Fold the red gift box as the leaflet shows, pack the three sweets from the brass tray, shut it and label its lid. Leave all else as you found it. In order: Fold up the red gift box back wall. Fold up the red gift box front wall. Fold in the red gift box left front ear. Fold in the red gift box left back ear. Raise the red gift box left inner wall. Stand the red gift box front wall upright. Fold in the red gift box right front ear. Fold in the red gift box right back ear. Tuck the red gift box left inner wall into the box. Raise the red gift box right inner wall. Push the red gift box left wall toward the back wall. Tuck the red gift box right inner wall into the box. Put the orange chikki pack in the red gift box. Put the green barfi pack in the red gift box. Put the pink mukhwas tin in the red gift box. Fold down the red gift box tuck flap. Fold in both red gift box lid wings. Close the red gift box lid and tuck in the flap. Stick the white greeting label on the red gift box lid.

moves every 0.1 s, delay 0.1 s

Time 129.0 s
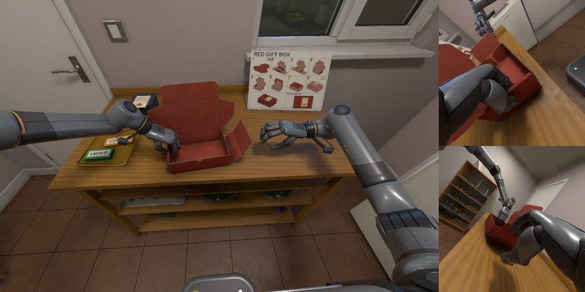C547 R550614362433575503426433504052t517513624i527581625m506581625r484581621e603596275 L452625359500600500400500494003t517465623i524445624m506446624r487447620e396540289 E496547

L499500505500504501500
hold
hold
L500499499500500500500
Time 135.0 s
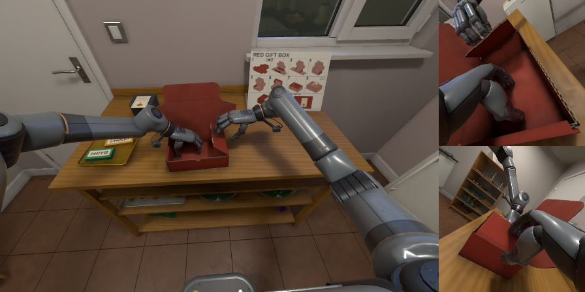C547 R506613372449586495414449492052t517513624i527580625m506581624r484581621e581591298 L469633367501600500404501471063t517495624i527415625m506416624r484414621e404546298 E496547

R493516508 Lt501487499m500502500
Lt500488500m500501500
Lt500490500i500504500
Lt500493500i500503500
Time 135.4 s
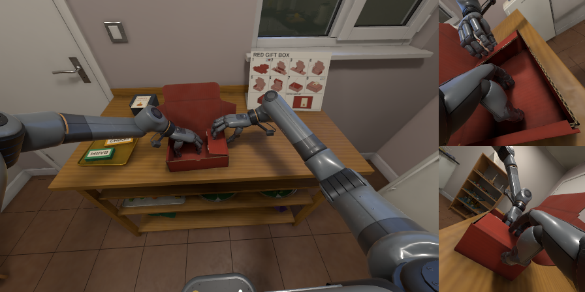C547 R504617373447585495416447491052t517513624i527581625m506581624r484581621e578592299 L469633367501600500404501471060t517493623i527415625m506416624r484414621e404545298 E496547

Rt500501500i500499500m500499501r500499500 Lt500497500i500502500m500499500
R499504503499500498500t500502500m500499500r500496500 Li500501500
R498505503500500496500t501512499i499493500m500496500 Lt500500501m500498501
R498505504500500495500t501525495i499486498m500492498
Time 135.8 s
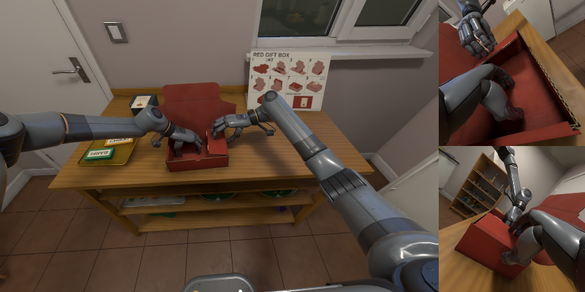C547 R504618373448586495415448491051t517514624i527580625m506582625r485579621e578592299 L469633367500600500404500471058t517490623i527415624m506416624r484414621e404545298 E496547

R498505504500500494500t502530493i499483497m500490498r500496500 Li500500501
R496504503500500494500t501518496i499491498m500495499 Lt499501500
R494502502501500494500t501509499i500496500m500497501r501493500 Li500499500
R493502502501500494500t501500500i500502501m500501501
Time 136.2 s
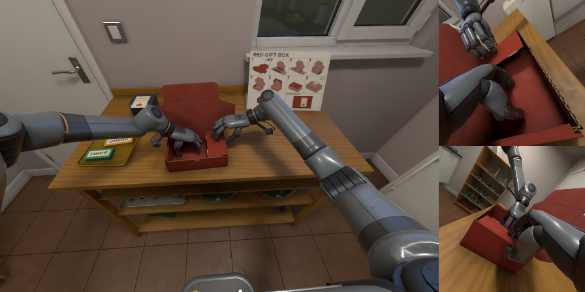C547 R504619374456590495411456491029t517526622i526569623m506573623r485575621e578590300 L469633367501600500404501471058t517492624i527417625m506417624r484414621e404546298 E496547

R494503502500500495500t501500500
R495505502500500495500t500501500i500501500m500501500r500501500
R496506502501500494500i500499499m500500499r500504500
R496506502500500494500t500501499i500500499m500501499r500505500
